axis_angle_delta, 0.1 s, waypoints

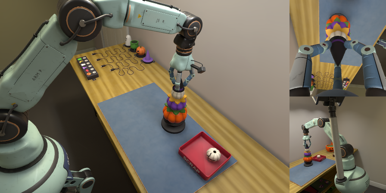R 586 -77 275, 0 0 -100, -94 35 -1, 33, tips 0 -24 148, 21 13 148, -22 13 147. Base. Camera 147 -530 746, 38 65 -66, 86 -51 -1

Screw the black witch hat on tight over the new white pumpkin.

position: 0.0 0.0 -0.1; rotation: 0.00 0.00 -1.00 2.0; gripper: 1.6; thumb: 0.0 1.1 -0.5; index: -1.5 -0.9 -0.8; middle: 1.4 -0.8 -0.7
base: 0.0 0.0 0.0
